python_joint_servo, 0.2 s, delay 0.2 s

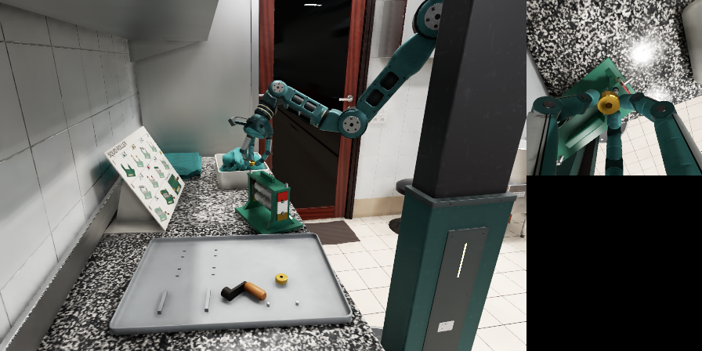R joints -59 27 89 37 -90 116, 283 461 1036, 9 14 -99, 63 -78 -5, 22, tips 0 -29 152, 13 8 153, -12 7 154. Torso joints 832. Base. Camera -770 631 1358, 93 -18 -33, -19 -98 1
arm.servo_j([-1.028, 0.469, 1.553, 0.641, -1.573, 2.016])
arm.gripper.move(0.022)
arm.move_thumb(0.000, -0.029, 0.152)
arm.move_index(0.013, 0.008, 0.153)
arm.move_middle(-0.012, 0.007, 0.154)
torso.move(0.832)
base.move(0.000, 0.000, 0.000)

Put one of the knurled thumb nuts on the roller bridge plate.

arm.servo_j([-0.996, 0.506, 1.483, 0.622, -1.583, 2.043])
arm.gripper.move(0.007)
arm.move_thumb(0.000, -0.015, 0.146)
arm.move_index(0.002, 0.001, 0.147)
arm.move_middle(-0.005, 0.003, 0.151)
